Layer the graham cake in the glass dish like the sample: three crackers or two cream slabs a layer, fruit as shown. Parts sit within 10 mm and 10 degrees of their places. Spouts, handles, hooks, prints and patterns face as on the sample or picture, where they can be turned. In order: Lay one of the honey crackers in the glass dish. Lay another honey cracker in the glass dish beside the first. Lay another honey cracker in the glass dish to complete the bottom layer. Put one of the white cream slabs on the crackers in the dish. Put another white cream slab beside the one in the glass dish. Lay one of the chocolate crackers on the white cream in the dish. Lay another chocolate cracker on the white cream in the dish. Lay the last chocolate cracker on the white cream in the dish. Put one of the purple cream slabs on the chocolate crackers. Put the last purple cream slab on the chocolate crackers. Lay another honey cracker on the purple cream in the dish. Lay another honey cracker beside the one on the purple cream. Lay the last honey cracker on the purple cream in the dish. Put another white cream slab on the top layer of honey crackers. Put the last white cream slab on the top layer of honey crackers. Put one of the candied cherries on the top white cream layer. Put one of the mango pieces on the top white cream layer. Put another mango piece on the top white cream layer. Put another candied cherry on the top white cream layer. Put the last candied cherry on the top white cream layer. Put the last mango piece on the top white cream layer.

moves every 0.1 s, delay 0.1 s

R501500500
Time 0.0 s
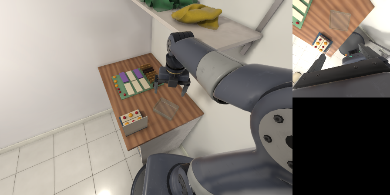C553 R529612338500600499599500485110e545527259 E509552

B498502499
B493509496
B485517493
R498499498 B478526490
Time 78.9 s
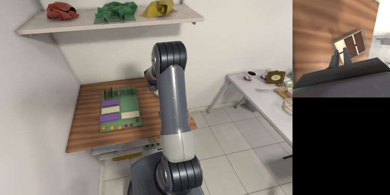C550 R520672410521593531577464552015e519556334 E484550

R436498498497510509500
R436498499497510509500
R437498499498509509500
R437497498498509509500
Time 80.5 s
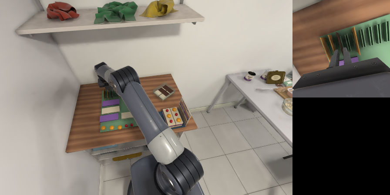C550 R435674409497598517598500519015e483582336 E484550

hold
R502499500
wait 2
R501499500
hold
R501501500
R501504499500499500500
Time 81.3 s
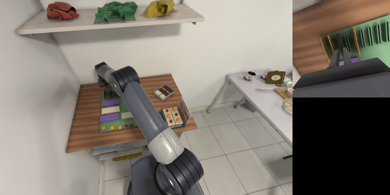C550 R435674409497598517598500519015e483582337 E484550

R500508499
R500509499
R501509500
R501508500
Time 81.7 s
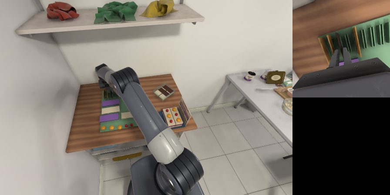C550 R435677409497598517598500520015e483584337 E484550

R501506500
R501503499
hold
hold
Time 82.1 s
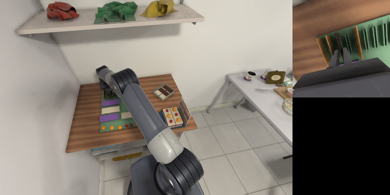C550 R435680409497598517598500520015e482585338 E484550

R501498500500500501491
hold
R501499499500500500500
hold
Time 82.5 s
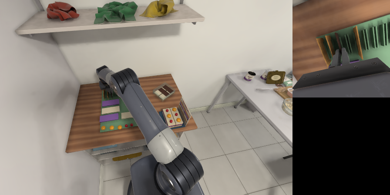C550 R435680410496598517598500520003e482585338 E484550

hold
hold
hold
R501487499
R502473499
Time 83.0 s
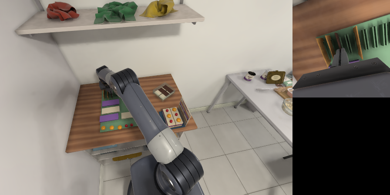C550 R435680409497598517598500520003e482585338 E484550

R505465500500499501500
R512469499499498502500
R531480499498495504500
R549492498497491507500
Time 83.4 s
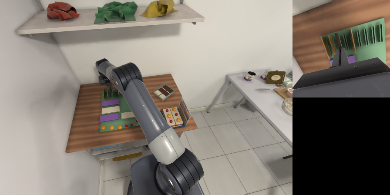C550 R438667409494599516597502522003e486578336 E484550

R558499498496490508500
R558500497496489508500
R559501497496489509500
R559501497496489509500
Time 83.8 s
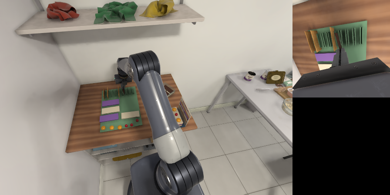C550 R466667408478597507591518538003e506564337 E484550

R559501496496489508500
R559500496496489508500
R558500496496489508500
R559501497496490507500
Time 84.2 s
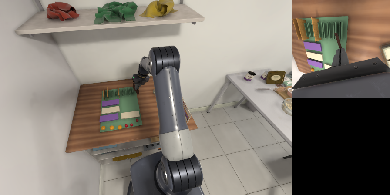C550 R491667407465594497580532551003e522563340 E484550

R559501497496491507500
R559502497496491506500
R559503497498494504500
R555504497499497502500
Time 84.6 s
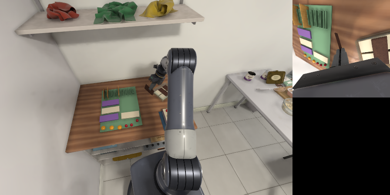C550 R514668406458590488571541557003e534566343 E484550

R544503497
R531503499500499500500
R516501499
hold
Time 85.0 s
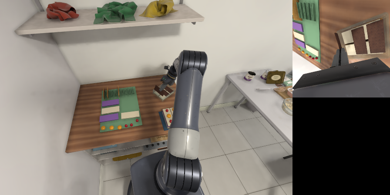C550 R530670406457589487569542559003e544569344 E484550

hold
hold
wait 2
R499499499
hold
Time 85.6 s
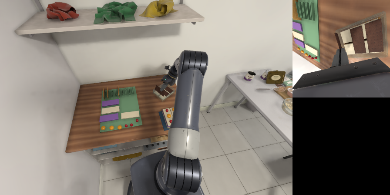C550 R531670406457589487569542559003e545569344 E484550

R499499499
hold
hold
hold
R500509499
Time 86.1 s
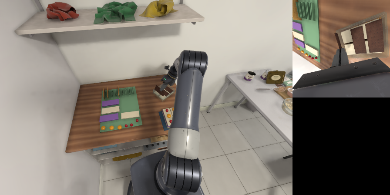C550 R530670406457589487569542559003e544569344 E484550

R499518499
R499519499500501500500
R499514499500501500506
R500507499
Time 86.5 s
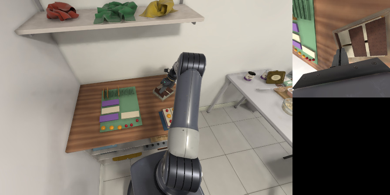C550 R530676406457589487569542558003e545572346 E484550

hold
hold
R501499499500500500507
R502500500
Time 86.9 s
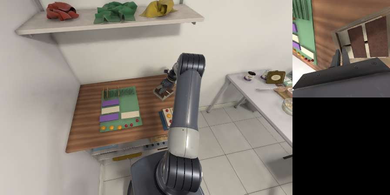C550 R530678406457589487570542558015e545573347 E484550

R503501502
R503502502
R504503502
R503505502
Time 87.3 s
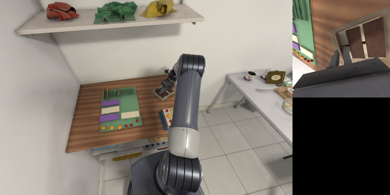C550 R531678407457589487569542558015e545574348 E484550

R502506501
R502504501
R504500502
R508499505
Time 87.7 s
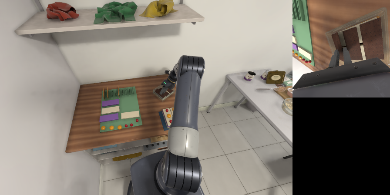C550 R533681408457589487569542558015e546577349 E484550

R510499507
R508500505
hold
R500499499
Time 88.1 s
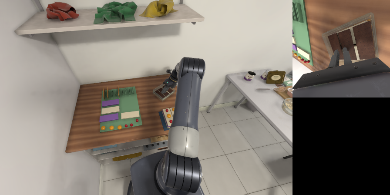C550 R536681410457589487569542558015e548579350 E484550

hold
R499497499
R498485499500499500500
R493475497501497499540
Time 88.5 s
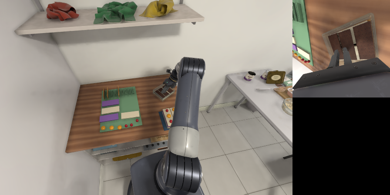C550 R535680410457589486569542558015e548579350 E484550

R474479493503491497500
R454491489505485495500
R441499486507480494500
R439502485508479494500
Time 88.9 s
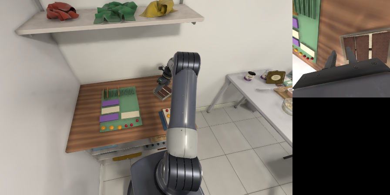C550 R521673407464592485561535571039e540571347 E484550

R439502486507479494500
R439501486507479494500
R439502486507479494500
R439502486507479494500
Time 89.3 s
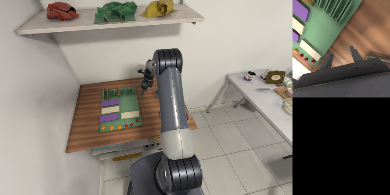C550 R495674401478597486537522591055e522566343 E484550

R438502487508479494500
R439501487508479494500
R439501487507479494500
R439502487507480494500
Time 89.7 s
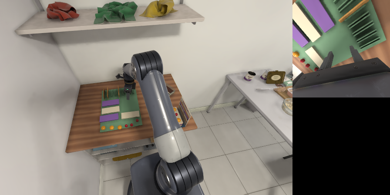C550 R467675395491599492507509599055e504567338 E484550

R440504487506482495500
R444506488505486496500
R455508490503492498500
R468507493502497500500
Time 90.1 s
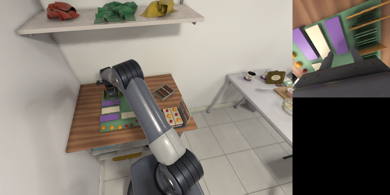C550 R440679390500600499482501598055e484575333 E484550

R484504496
hold
R501499499500500500500
hold
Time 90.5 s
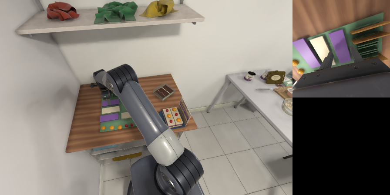C550 R436680389500600500481500598055e481577332 E484550

hold
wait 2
R502499500
R503499500
hold
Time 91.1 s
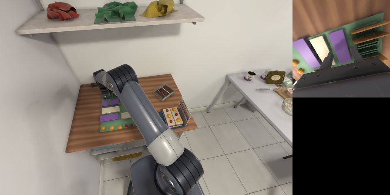C550 R436680389500600500481500598055e482577332 E484550

hold
hold
R502505499
R502512499
R502515499
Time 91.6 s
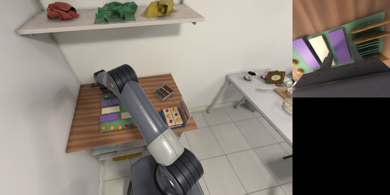C550 R436683389500600500481500598055e481578333 E484550

R501512499
R501506499
hold
hold
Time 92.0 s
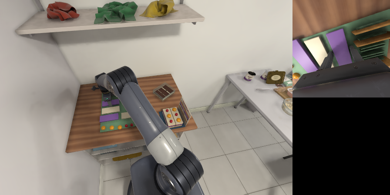C550 R436686389500600500481500598055e481580334 E484550

R501499500500500501497
R501499500500500501496
hold
R501499499500500500497
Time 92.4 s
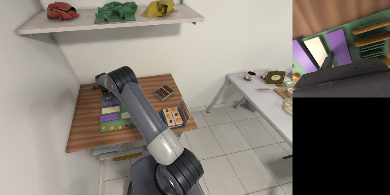C550 R436686389500600500481500598051e481580334 E484550

hold
R501499499500500500497
hold
hold
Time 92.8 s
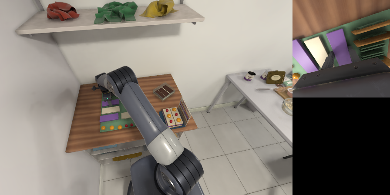C550 R436686389500600500481500598046e481580334 E484550

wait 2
R501486499
R503474500
R513469503501498500500
R526474507501495500500
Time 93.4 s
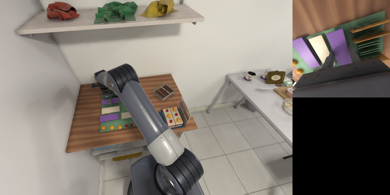C550 R439678389500600501480499598046e484575332 E484550

R541483513503493501500
R553493516504491502500
R559497517504490502500
R559497517504490502500
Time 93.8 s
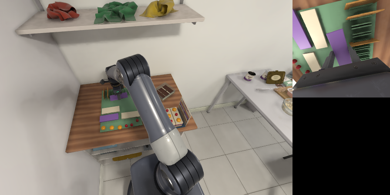C550 R459674396497600505468494594046e496565333 E484550

R559497517504490502500
R559497516504490501500
R559498516504490501500
R558497517504489501500
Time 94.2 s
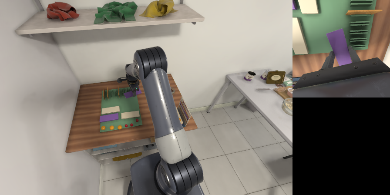C550 R484673404493599510454488588046e510561336 E484550

R558497517504489501500
R558497516504490502500
R559498516504491502500
R557499516503492501500
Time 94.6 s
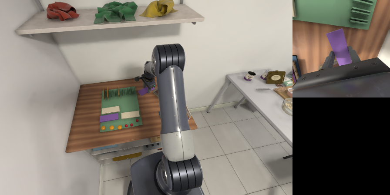C550 R510672411488598514441481579046e524560338 E484550

R556501515502495500500
R554503514502497500500
R543503511
R530502508
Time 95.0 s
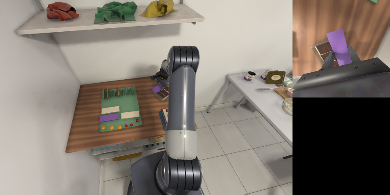C550 R532674418486598516437479575046e536564342 E484550

R515501504
R505499500
hold
R500499499
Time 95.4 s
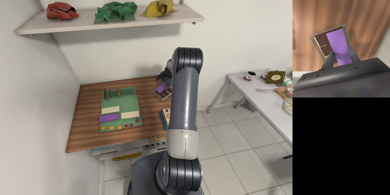C550 R536674419486598516437479575046e538565342 E484550

hold
hold
R499499499
R498499499
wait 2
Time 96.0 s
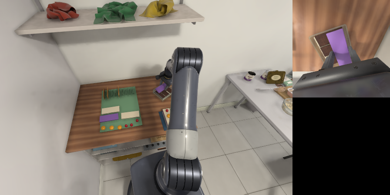C550 R535674419487598516437479575046e538565342 E484550

hold
R501508499
R502516498
R502516498
R501511499500499500506
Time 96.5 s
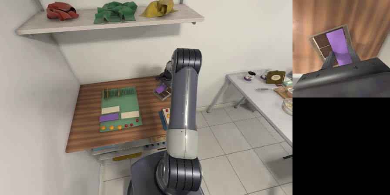C550 R536679419487598516437479575046e538568344 E484550

R500506500
hold
R500499499
hold
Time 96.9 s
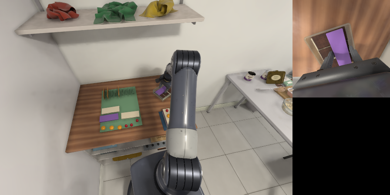C550 R536681419486598516437479575052e538569345 E484550

hold
R501499499500500500473
hold
hold
R500499499
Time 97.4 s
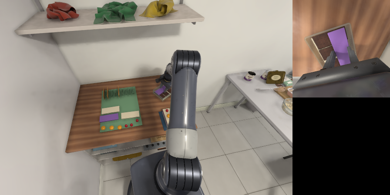C550 R536681419486598515437479575035e539569345 E484550

hold
hold
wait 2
R499486498
R495474495500501500529
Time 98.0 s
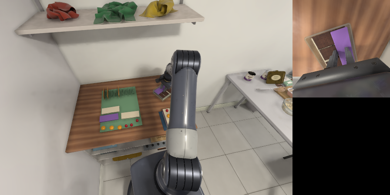C550 R536681419486598515437479575025e538569345 E484550

R478479485499504499500
R460491475498507499500
R450498468497508499500
R449500466496508498500
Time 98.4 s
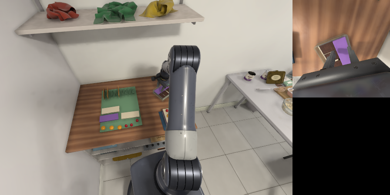C550 R526674413488598515441481578045e533561340 E484550

R448501465496508498500
R447502465497508499500
R447502466497509499500
R447501466496509499500
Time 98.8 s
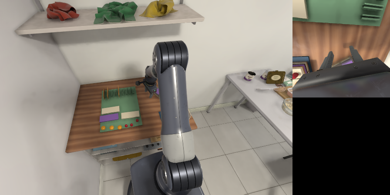C550 R501675396493599511452487587054e516555332 E484550

R447501465496509499500
R448502465497508499500
R447502464497508499500
R448501466496509499500
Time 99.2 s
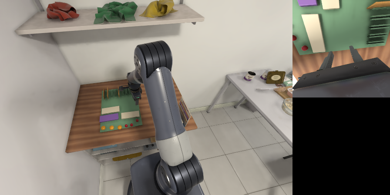C550 R481675383497600507462492592054e506554327 E484550

R448501466496509499500
R448502466497508500500
R448505465497507500500
R452507468497506500500
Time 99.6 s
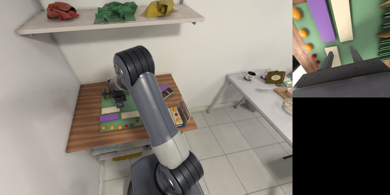C550 R455677366500600502475498597054e490556320 E484550

R462507475
R474507483499501500500
R487504491
hold
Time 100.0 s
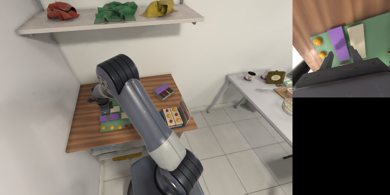C550 R440680357501600500480500598054e482560317 E484550

hold
hold
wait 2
R502499500
hold
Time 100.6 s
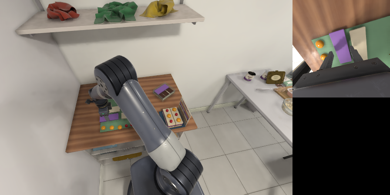C550 R439680356500600500480500598054e482560317 E484550

R502499500
hold
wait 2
R501502502497500500500
R501504504493501499500
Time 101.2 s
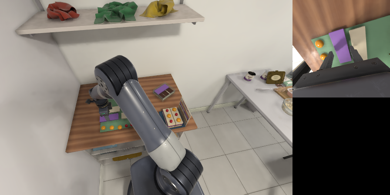C550 R440680357500600500480500598054e482559317 E484550

R501506506491501498500
R500506505491500498500
R501505503
R501504500
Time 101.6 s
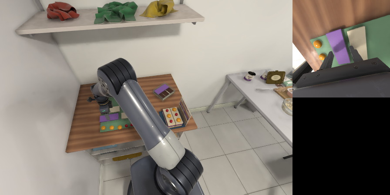C550 R440683359503599488481513597054e481565322 E484550

R501502499
R501502500
R501501501
R500501502
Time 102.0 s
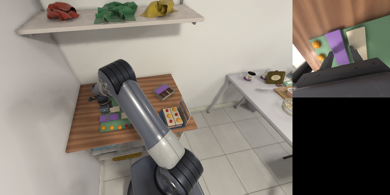C550 R439684359503599487481513597054e481566323 E484550

R500498502
R501496500501500500500
R503495494507500502500
R503495488513500503500
